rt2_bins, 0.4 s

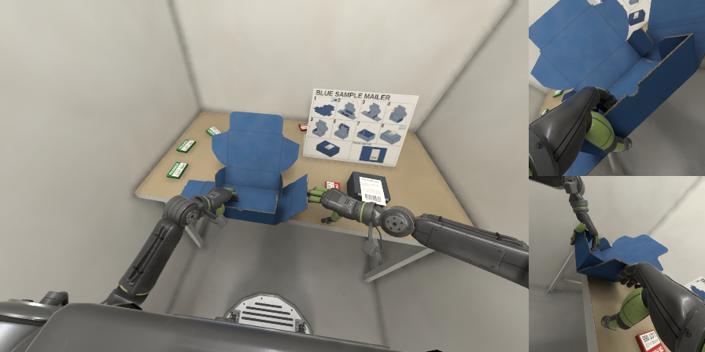R 413 -123 69, 24 41 -88, 46 76 47, 75, tips 15 2 124, 21 92 125, 4 92 126, -13 92 122, -27 91 109. L 419 177 11, 13 -12 -98, -94 30 -16, 69, tips 15 -5 124, 21 -89 125, 4 -88 125, -12 -90 122, -28 -91 108. Base. Head 7 49. Camera 93 8 585, 66 8 -75, 12 -99 0

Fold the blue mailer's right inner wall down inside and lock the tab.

0 131 135 132 128 129 147 56 128 128 128 128 128 128 128 128 128 128 128 128 128 128 128 128 128 128 128 128 128 53 128 128 128 128 128 128 128 127 129 128 128 128 128 128 128 128 128 128 128 128
